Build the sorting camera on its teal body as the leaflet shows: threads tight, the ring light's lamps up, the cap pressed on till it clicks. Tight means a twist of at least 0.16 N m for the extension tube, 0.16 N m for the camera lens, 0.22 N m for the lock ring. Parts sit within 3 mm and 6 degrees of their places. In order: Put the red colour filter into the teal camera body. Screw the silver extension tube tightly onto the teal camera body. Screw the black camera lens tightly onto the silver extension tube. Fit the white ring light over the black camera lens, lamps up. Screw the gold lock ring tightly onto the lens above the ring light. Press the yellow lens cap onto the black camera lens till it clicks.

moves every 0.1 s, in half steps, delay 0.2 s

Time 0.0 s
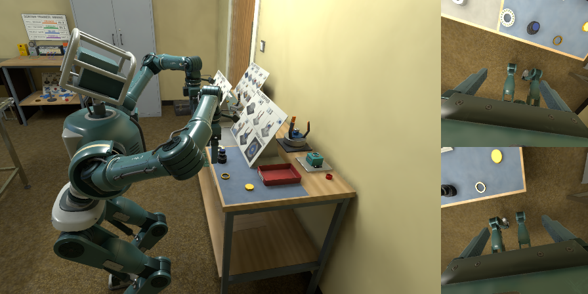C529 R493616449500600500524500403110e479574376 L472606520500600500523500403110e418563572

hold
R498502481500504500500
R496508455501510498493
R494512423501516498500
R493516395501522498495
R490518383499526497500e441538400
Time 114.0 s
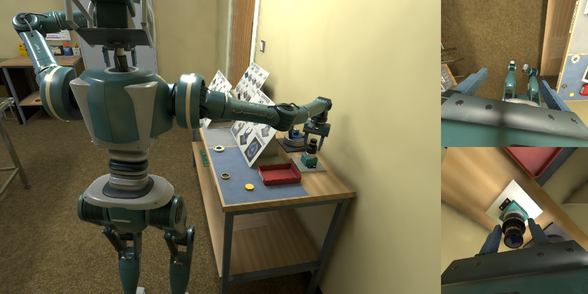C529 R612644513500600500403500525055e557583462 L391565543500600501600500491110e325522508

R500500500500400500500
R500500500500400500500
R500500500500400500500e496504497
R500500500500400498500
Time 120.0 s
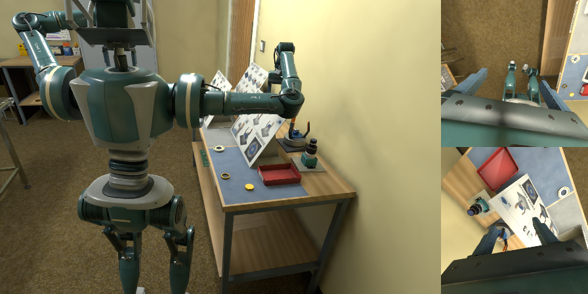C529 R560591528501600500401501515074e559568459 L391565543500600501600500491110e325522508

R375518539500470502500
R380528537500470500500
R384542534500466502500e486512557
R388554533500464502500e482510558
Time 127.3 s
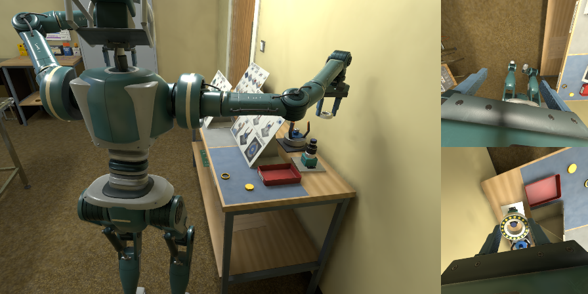C529 R609593493500600499400500490056e559564444 L391565543500600501600500491110e325522508

B509501500
B523501500
B533501500
B532501500
B519501500
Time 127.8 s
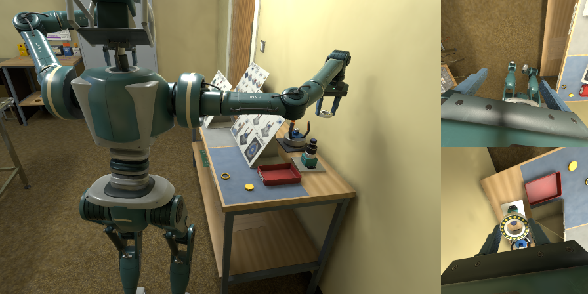C529 R609592499500600500400500491056e559564452 L391565548500600501600500491110e325522516

hold
hold
R501498496502500500500
hold
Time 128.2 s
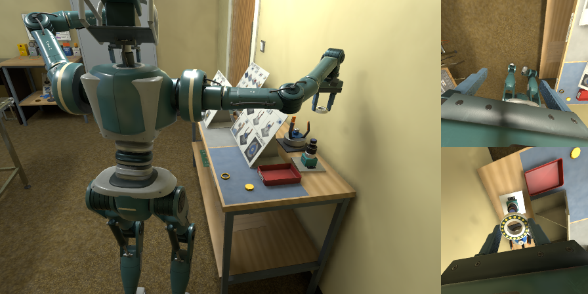C529 R610593507500600499400500490056e559564457 L391565556500600500600500491110e326522521

hold
hold
hold
hold
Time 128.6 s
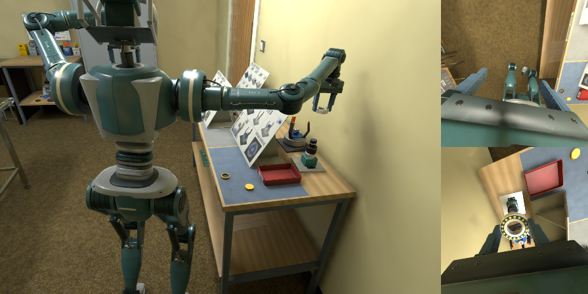C529 R610593507500600500400500490056e559564457 L391565556500600501600500491110e326522521

R500504500
R502524498500498500500
R506548499500496500500
R510574499500494500500
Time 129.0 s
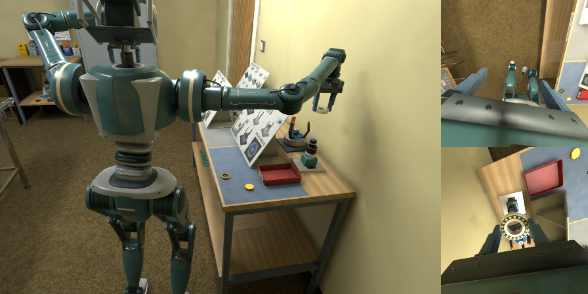C529 R610594507500600500400500490056e559564456 L391565556500600501600500491110e326522521

R514592498500492500500
R514598498502492500500
R512592498502494500500
R510568497500496498500
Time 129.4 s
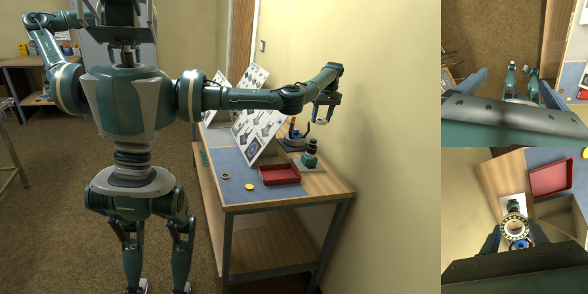C529 R612611506500600499401500485056e559564453 L391565556500600501600500491110e326522521

R506544499500496498500
R504524501
R502510500
R500504500
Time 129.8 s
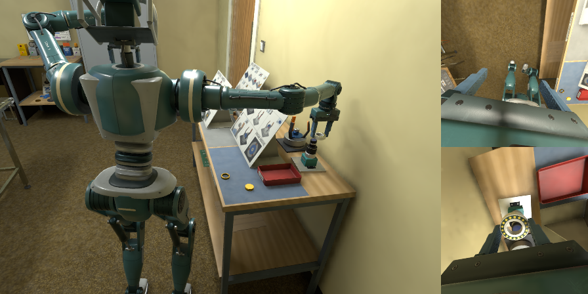C529 R614625506500600500402500482056e559564454 L391565556500600501600500491110e326522521

hold
hold
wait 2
R495508520
R493516537
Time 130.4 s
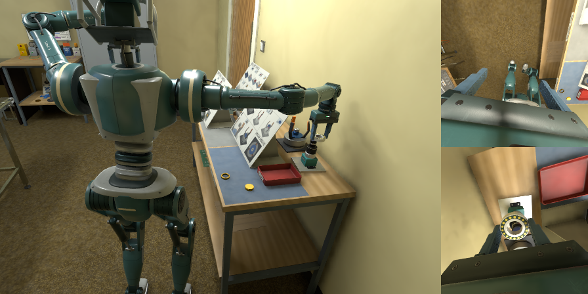C529 R614626506500600500402500482056e559564454 L391565556500600501600500491110e326522521

R493520535
R495520523
R496516512
R499512504
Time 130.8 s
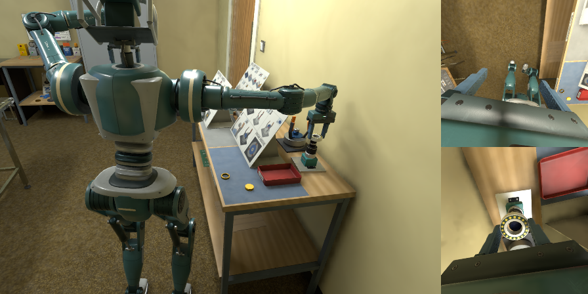C529 R613629512500600500402500482056e560567459 L391565556500600501600500491110e326522521

R500512500
R500516500
R500522500
R500528500
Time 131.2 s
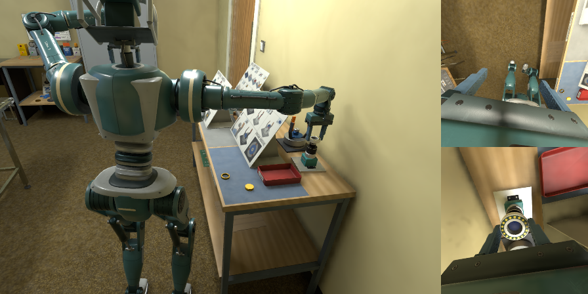C529 R612633513500600500402500482056e560567460 L391565556500600501600500491110e326522521

R500530500
R500526500
R500516500
hold
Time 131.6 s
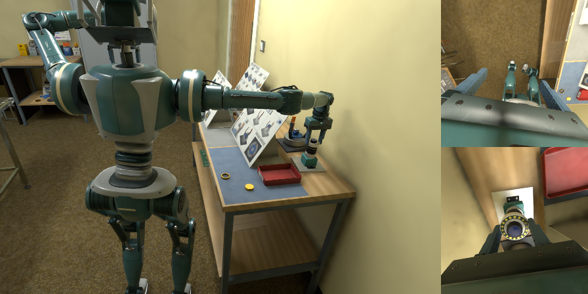C529 R612639513500600500402500482056e560568461 L391565556500600501600500491110e326522521

hold
hold
R500506500500500502517
hold
hold
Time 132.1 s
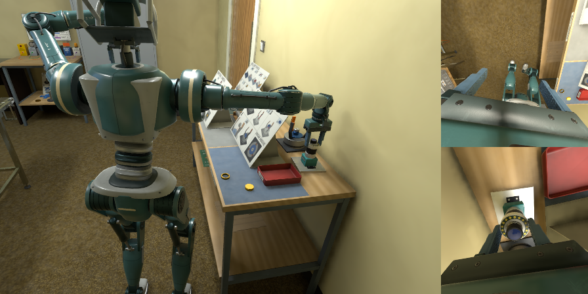C529 R612639513500600500402500482056e560568462 L391565556500600501600500491110e326522521

hold
hold
R500498500
R500488500500492500500
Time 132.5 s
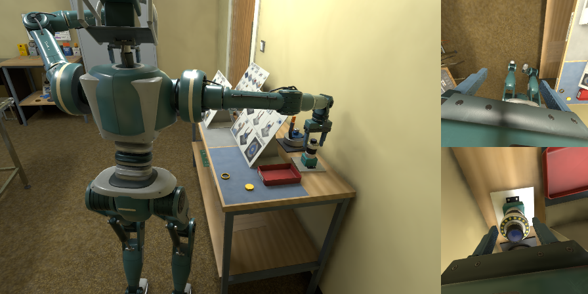C529 R612640513499600500402499482073e560568462 L391565556500600501600500491110e326522521

R500470500500480498500
R500446500500464498496
R500424500500448500500
R500410500500436500493
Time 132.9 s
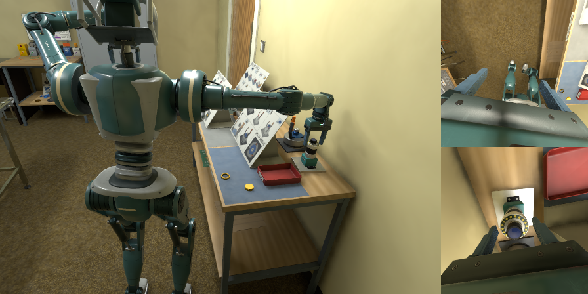C529 R612636513500600500404500471073e560567460 L391565556500600501600500491110e326522521

R500398500500428500500
R500398500500428500500
R500408500500434500500
R500426500500448500497
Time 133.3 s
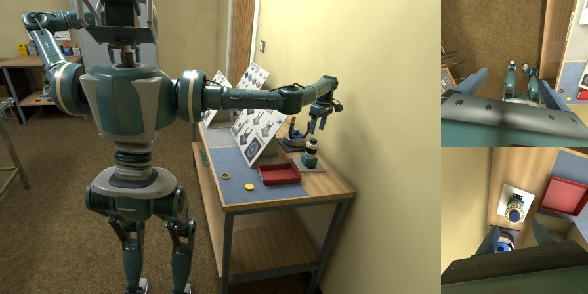C529 R613615513500600500430500429065e560566460 L391565556500600501600500491110e326522521

R498448500498462500500
R498470500498478500500
R500488500500492502500
R500498500500498502500
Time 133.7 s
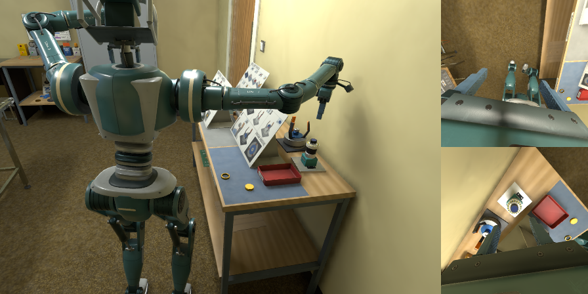C529 R612599513500600500460500408062e560566463 L391565556500600501600500491110e326522521

hold
hold
B499502500
B495506500
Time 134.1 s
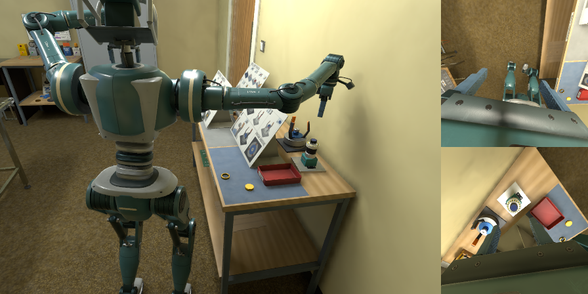C529 R612599513499600500461500408062e560566464 L391565556500600501600500491110e326522521

R500500500 B489512500
B484519500
B480525500
B477529500
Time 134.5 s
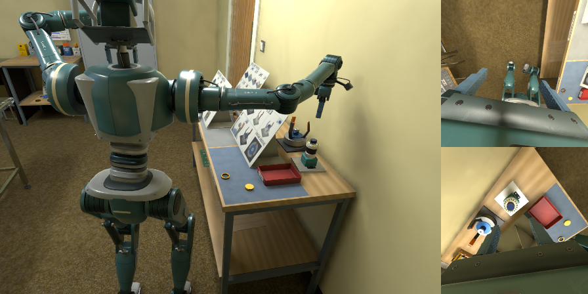C529 R607599509499600500461499408062e555566460 L386565552500600501600500491110e320522517

B475531501
B473533501
B473533500
B474533500
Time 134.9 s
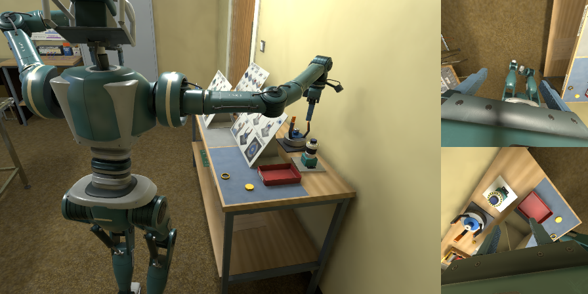C529 R591599498499600500461500408062e540566451 L369565541500600501600500491110e306522508

B476531500
B479526500
B482521500
B487516501
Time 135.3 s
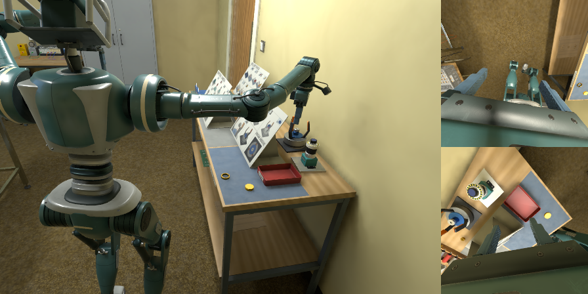C529 R578599490500600500461500408062e526566441 L357565533500600501600500491110e291522498

B492510501
hold
hold
hold
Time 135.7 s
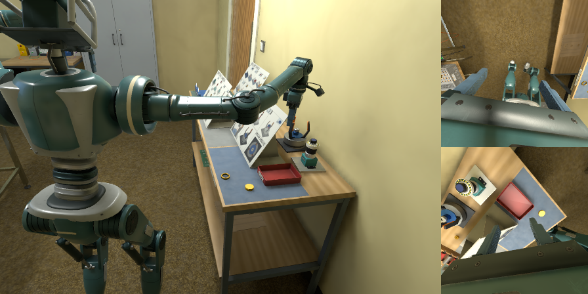C529 R572599487500600500461500408062e520566438 L351565529500600501600500491110e286522494

hold
hold
hold
hold
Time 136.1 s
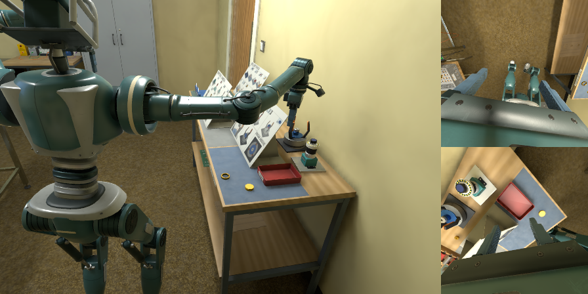C529 R573599487499600500461500408062e521566438 L352565529500600501600500491110e286522494

R482518499500492500500
R460536500500482498500
R439554499500474498500
R423570499500468500500
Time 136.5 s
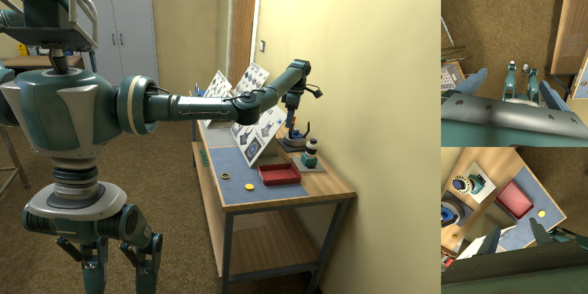C529 R569603487500600500468500405062e520565432 L352565529500600501600500491110e286522494

R413578498500464502500
R409582497500462502500
R409582497500462502500
R411580499502462502500
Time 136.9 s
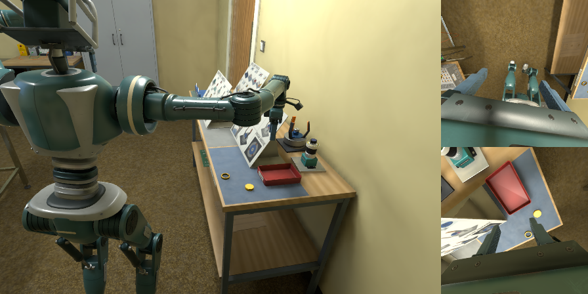C529 R551619487501600499494500400062e518560419 L352565529500600501600500491110e286522494

R411580499500462502500e496498487
R413578499500464500500e499506494
R411580499500462500500
R413580499500462500500
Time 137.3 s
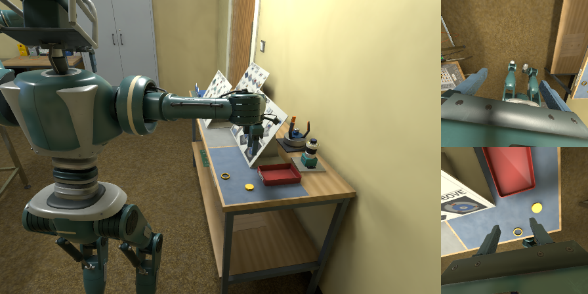C529 R532637486501600500522499402062e517559416 L352565529500600501600500491110e286522494

R415576498500464502500
R421570499500468502500
R439556499502474500500
R460536500502482500500
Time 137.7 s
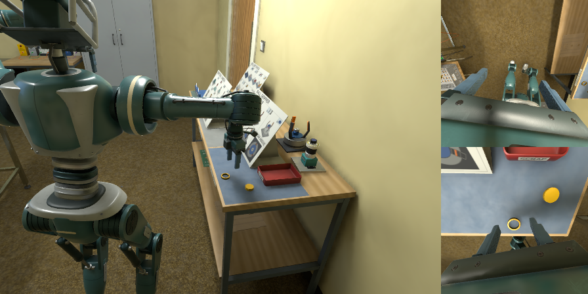C529 R513654485500600499548500412062e518561421 L352565529500600501600500491110e286522494

R478518499500490500500
R492506499
hold
hold
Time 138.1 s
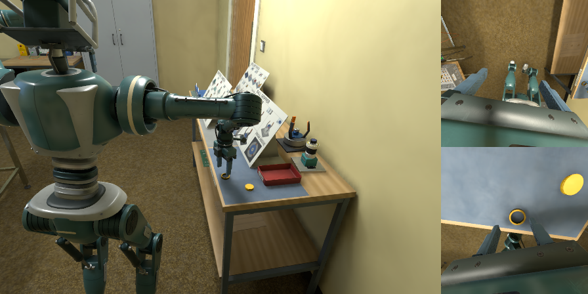C529 R507659485500600500555500417062e519562423 L352565529500600501600500491110e286522494

hold
hold
R502500502
hold
R502500500
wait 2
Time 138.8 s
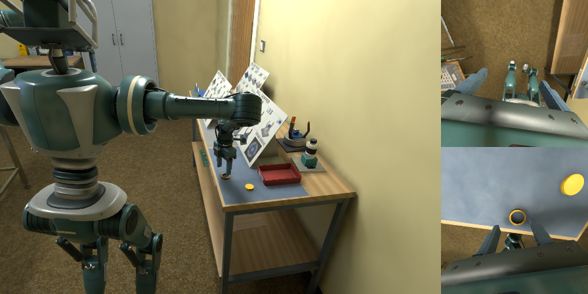C529 R507659485500600500555500417062e519562423 L352565529500600501600500491110e286522494

hold
R509514495
R517526492
R513532496
